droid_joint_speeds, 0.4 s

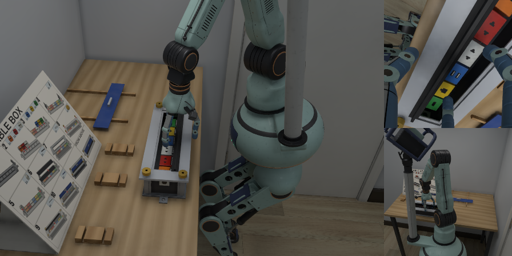R joints -41 6 131 -11 35 50, 242 224 901, 0 1 -100, 100 -2 0, 98, tips 0 -53 154, 52 30 152, -51 29 151. Torso joints 215. Base. Camera 204 1172 1620, -1 -80 -59, -100 -3 6

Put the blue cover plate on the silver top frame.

[0.03, -0.07, -0.03, 0.03, 0.09, -0.07, 0.47, 0.000, 0.023, -0.002, -0.020, -0.010, 0.000, 0.017, -0.012, 0.000, 0.000, 0.000, 0.000, 0.000]
